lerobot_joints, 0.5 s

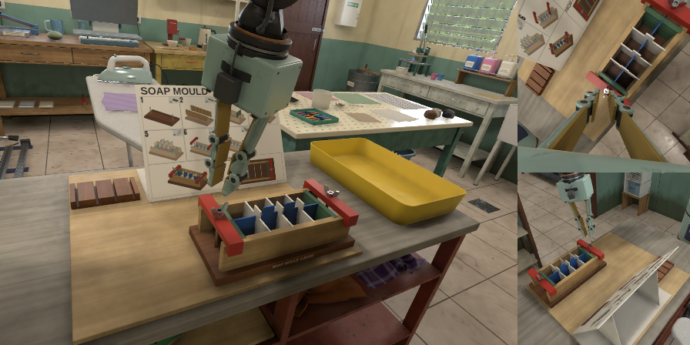R joints 26 41 88 11 59 -62, 780 -307 203, -5 20 -98, 49 -85 -20, 22. Torso joints 155. Camera 562 -785 484, 46 77 -45, 88 -46 13
{"j1.pos": 26.1, "j2.pos": 40.8, "j3.pos": 88.3, "j4.pos": 10.8, "j5.pos": 58.9, "j6.pos": -61.7, "grip.pos": 13, "t1.pos": 154.8}

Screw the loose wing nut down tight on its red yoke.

{"j1.pos": 21.8, "j2.pos": 38.7, "j3.pos": 96.2, "j4.pos": 0.0, "j5.pos": 45.0, "j6.pos": -39.5, "grip.pos": 13, "t1.pos": 154.8}
